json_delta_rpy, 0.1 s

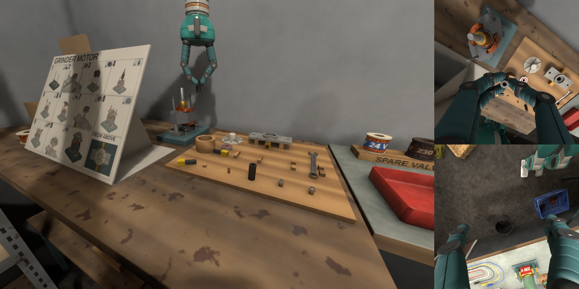R 304 -357 194, 0 0 -100, 0 100 0, 126, tips 0 -75 146, 12 74 147, -12 74 147. L 480 439 196, -1 1 -100, 75 -66 -2, 3, tips 0 10 145, 12 -10 147, -12 -9 147. Base. Head 44 23. Camera 174 65 194, 66 65 -38, 70 -71 0

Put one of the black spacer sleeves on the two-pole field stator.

{"left": {"position": {"x": 8.7, "y": 19.5, "z": -0.5}, "rotation": {"roll": 0.1, "pitch": 0.1, "yaw": 1.8}, "grip": 0.00}}
